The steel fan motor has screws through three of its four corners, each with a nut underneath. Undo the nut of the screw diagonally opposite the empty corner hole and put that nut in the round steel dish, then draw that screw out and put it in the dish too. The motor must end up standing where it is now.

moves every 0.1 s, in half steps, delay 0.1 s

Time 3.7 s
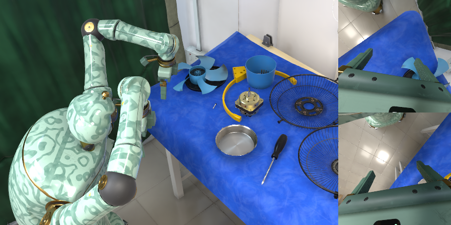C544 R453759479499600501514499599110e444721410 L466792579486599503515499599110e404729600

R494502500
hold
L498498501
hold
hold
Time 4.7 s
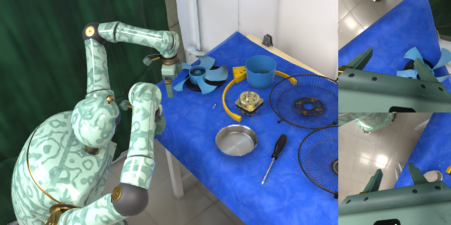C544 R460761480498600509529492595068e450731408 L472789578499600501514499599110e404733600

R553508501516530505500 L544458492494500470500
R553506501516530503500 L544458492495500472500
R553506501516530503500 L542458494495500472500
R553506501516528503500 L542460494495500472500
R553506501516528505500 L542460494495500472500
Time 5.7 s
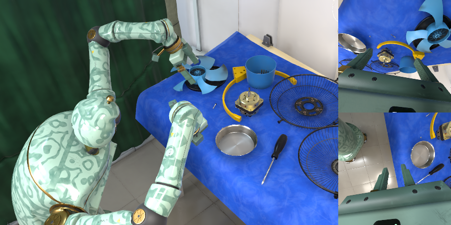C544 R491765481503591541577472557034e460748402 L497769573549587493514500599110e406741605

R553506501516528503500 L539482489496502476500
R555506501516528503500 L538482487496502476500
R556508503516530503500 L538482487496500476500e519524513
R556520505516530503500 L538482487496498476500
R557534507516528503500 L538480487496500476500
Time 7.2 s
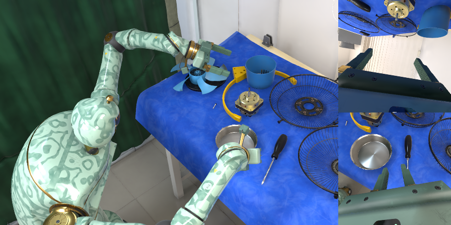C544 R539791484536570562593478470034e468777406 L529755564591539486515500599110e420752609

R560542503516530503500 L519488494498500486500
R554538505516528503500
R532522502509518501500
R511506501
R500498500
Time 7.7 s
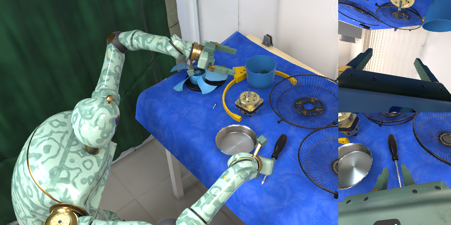C544 R552800485547564561585486449034e469784412 L533753563594531486515500599110e422752609

hold
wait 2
R498496501
R498494501 L496496499
hold
hold
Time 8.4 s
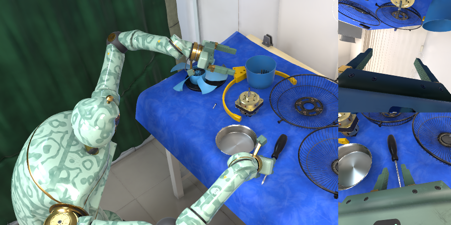C544 R552800485547564561585486449034e469784413 L533753563594531486515500599110e422752609

R497498499
hold
L500496500501500497500
L503490503503500495500
L508482504508502491500
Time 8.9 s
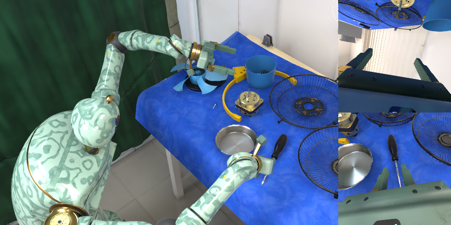C544 R552800485547564561585486449034e469784412 L533752563594531486515500599110e422752609

L515468506512504485500
L521456506518506477500
L525444506524508471500e506486492
L527434506531510467500e505480490
L527424499539510464500e511480488
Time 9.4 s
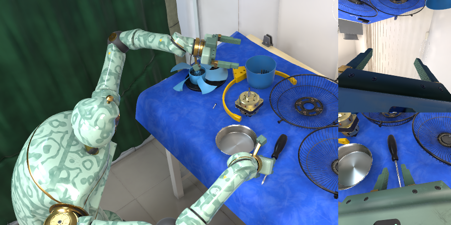C544 R552800485547564561585486449034e469784412 L537745564597519485517487598110e423751608

L525420492548514459500e515482489
L523420482555516457500e516480486
L518424473563518454500e520482485
L514434460571522453500
L512450448578526455500
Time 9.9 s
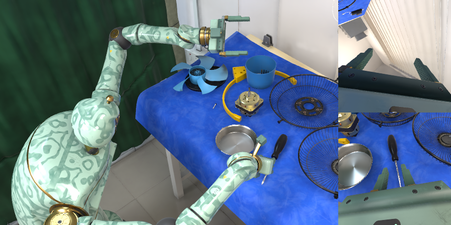C544 R552800485547564561585486449034e469784412 L545723560596490473515435575110e427744604

R498498501 L507472439585528457500
L505496433591528462500e534484476
L505522433594530465500
L507550439596532471500
L507572451596534479500e542486467
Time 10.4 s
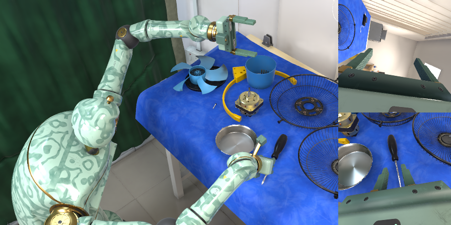C544 R552800485547564561585486449034e469784412 L548718544580493440493400502110e436738597

L506588468594534486500e544490467
L506600487592534493500e548496465
L504606505588532498500e546498466
L502606520582530507500e544498462
L499600534578528512500e544500460
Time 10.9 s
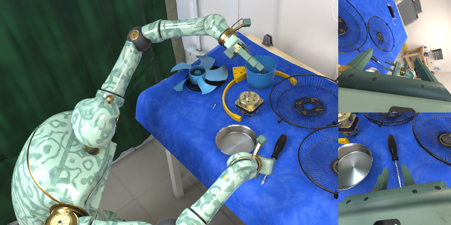C544 R552800485547564561585486449034e469784412 L550743537560543432469434431110e448736588

L495592544571524517500e542506463
L494580551563520519500e539508466
L490568552556518522500e537510467
L487554549547514522500e534510468
L485546545539510523500e530512471
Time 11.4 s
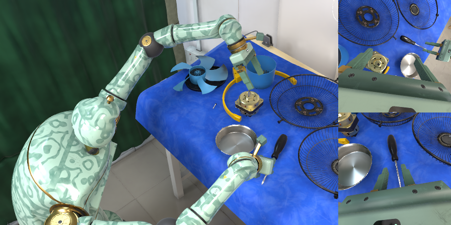C544 R552800485547564561585486449034e469784412 L550767548538584462456480412110e459738579

L485536539532506521500e525510475
L485526532527504518500e522508476
L487518525521502514500e520510483
L489514518516502511500e515508487
L492510513511502509500e511504488
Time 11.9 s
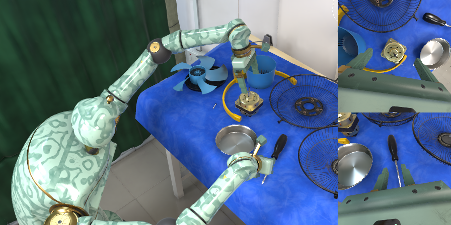C544 R552800485547564561585486449034e469784412 L547777558520597486453497412110e466741573

L494504508506500506500e507502489
Le503502495
hold
hold
hold
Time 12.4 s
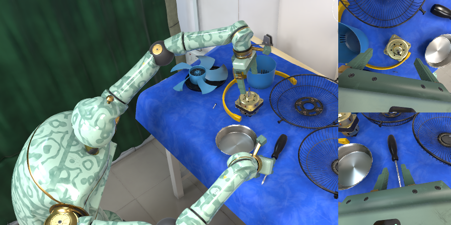C544 R552800485547564561585486449034e469784412 L546779560515599491452499412110e467742571

hold
R504504505502500499490 L497518492
R509512508502498499500 L499538485
R512516511500498500500 L499548485
R514514510 L500546487
R512512511 L497546492
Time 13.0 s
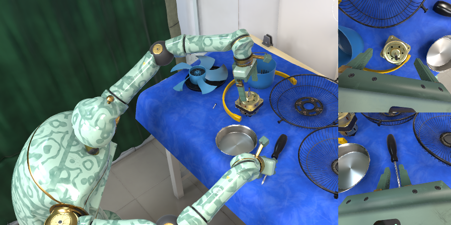C544 R554803487546563562585486450024e469785415 L546787557515599492453500412110e467744574

R511514507500498500500 L497546497
R506514506 L497536499
R503514503 L498522501500500500460
R501514504 L497508499500500500460
R501512502 L499500498501500497460
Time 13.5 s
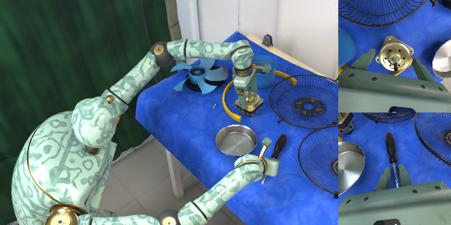C544 R556807489546563562586487451024e469785421 L546797557515599492453499412083e467747577

R498506501 L500498500499500498490
L498498501500500500490
R500498500 L498498501500500500490
hold
hold
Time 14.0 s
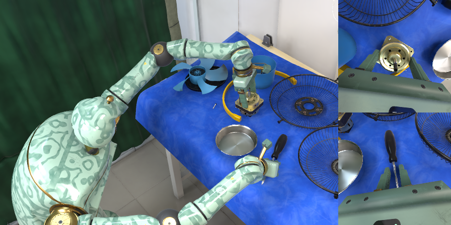C544 R557809489546563562586486451024e469786421 L546797557515598492453500412078e467748578

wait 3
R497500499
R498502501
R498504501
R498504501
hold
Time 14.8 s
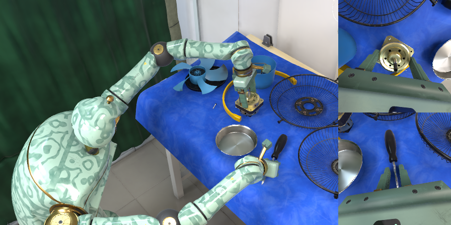C544 R557809489546563562586486451024e469787421 L546797557515598491453500412078e467748578

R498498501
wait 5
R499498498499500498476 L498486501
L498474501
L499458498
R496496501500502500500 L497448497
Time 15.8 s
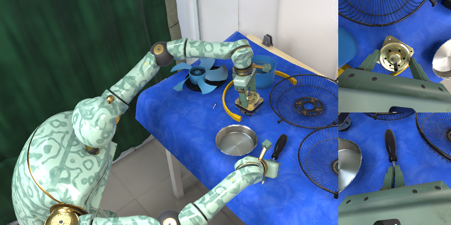C544 R557810489546563562586486451005e469787421 L546795557515599491453499412078e467747577

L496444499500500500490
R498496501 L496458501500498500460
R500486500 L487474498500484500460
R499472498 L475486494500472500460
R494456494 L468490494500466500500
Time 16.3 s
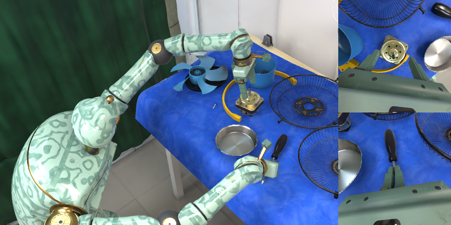C544 R557809489547564562585486450005e469786421 L545784556516598492457499410079e466742574

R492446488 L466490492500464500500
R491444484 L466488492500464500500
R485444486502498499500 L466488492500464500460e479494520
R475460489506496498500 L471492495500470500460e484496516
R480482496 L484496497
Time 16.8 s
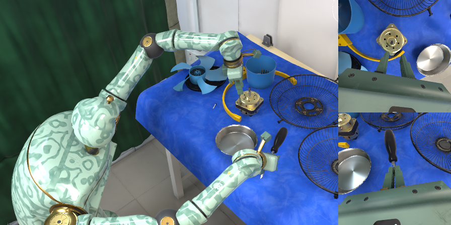C544 R555796486546563562586486450005e469780417 L536782555518598498489500401030e459738580

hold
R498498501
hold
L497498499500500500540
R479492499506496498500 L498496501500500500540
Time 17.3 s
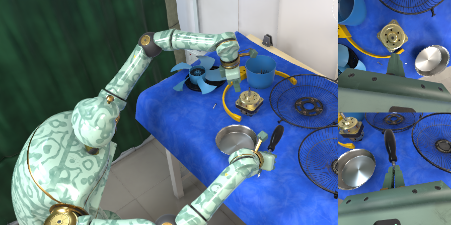C544 R552794485546562564586487451005e469781413 L535781554518598499495500400000e457738581

R448482494515488495500 L498494501500500500540
R427474488523484492500 L497492499500500500540
R420470486525482494500 L497494499500500500540
R418472487525482494500 L503498503499510496540
R418472489525482494500 L511502507498524494530
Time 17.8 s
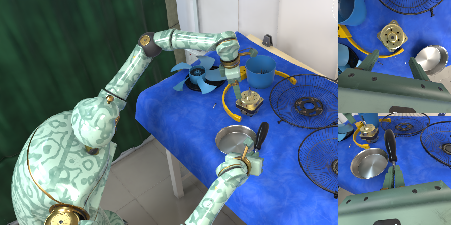C544 R539789483542550576590488458005e466790398 L535780554518598499495500400080e457737580

R418472489525482494500 L515506508497532492500
R418472487523482494500 L518508509497536491500
R420472486523482492500 L518506509497536491500
R420472486525482492500 L518504509497534491500
R418472487525482494500 L515506508495534491500
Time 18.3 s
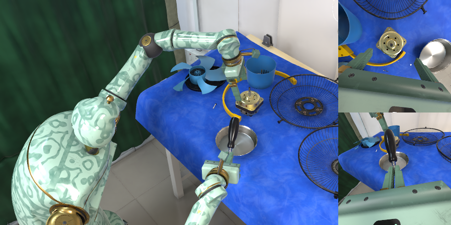C544 R517783480532530590595490470005e458803385 L539782556523597491467499405110e458741583

R418470487525482494500 L516506510495536491500
R417470485525482492500 L515506508497536491500
R419472485525482492500 L517506507497534491500
R439478488519486494500 L512520504498526494500
R471488495 L508540499
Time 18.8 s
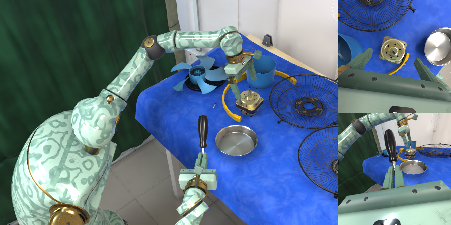C544 R496776476518507598598489483005e449815379 L544784558526594479438500421110e459745585

L507552496e506530513
Re500506506 L504554494
L503550495
L499540498
L498528501
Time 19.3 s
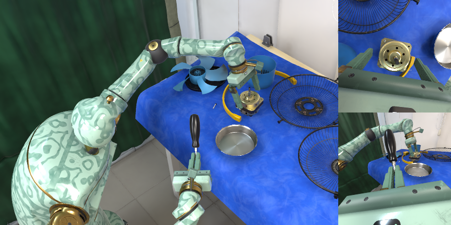C544 R492774476515504599598489485005e448818379 L546797557526594478434500425110e461752587

L498516501
L498508501
hold
hold
L498498501500500500460
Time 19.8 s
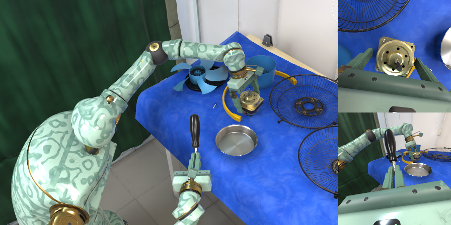C544 R492774475515504599598489485005e448818379 L546802557526594478434500425110e461753588

L498498501500500500460
L498498501500500500460
L499498498499500498460
L499498498499500498490
L498498501500500500490
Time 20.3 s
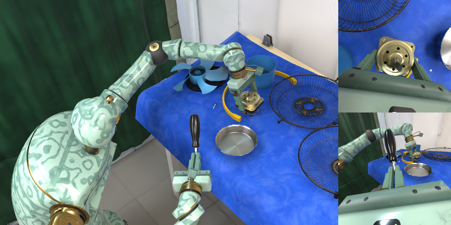C544 R492774475515504599598489485005e448818379 L546802557526594478434500425084e461753588

L498496501500500500490
hold
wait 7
L499496498
hold
hold
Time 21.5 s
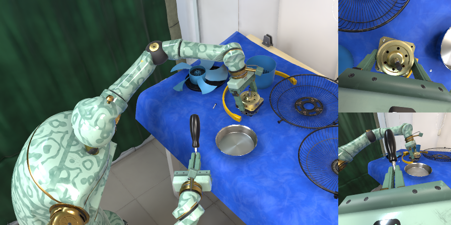C544 R492774476515504599598489485005e448818379 L546802557526594477434500425084e461754588

L498494501
hold
L498492501
L497486499
L497476499
L497464499
L498460501
